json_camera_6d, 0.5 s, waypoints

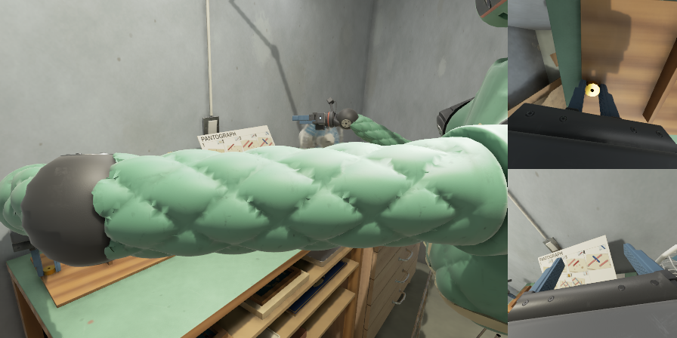R 201 -218 1358, -92 -4 40, 40 -2 92, 110. L -503 243 748, 0 96 28, 82 -15 55, 25. Camera 1345, 0 -96 -28
{"right": {"position": [0.201, -0.218, 1.358], "rotation": [0.031, -0.999, -0.034, 0.401, -0.019, 0.916], "gripper": 0.110}, "left": {"position": [-0.503, 0.243, 0.748], "rotation": [-0.574, -0.229, 0.786, 0.819, -0.155, 0.553], "gripper": 0.025}}

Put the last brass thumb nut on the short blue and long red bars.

{"right": {"position": [0.201, -0.219, 1.357], "rotation": [0.031, -0.999, -0.034, 0.401, -0.019, 0.916], "gripper": 0.110}, "left": {"position": [-0.474, 0.157, 0.740], "rotation": [-0.651, -0.212, 0.729, 0.759, -0.175, 0.627], "gripper": 0.000}}
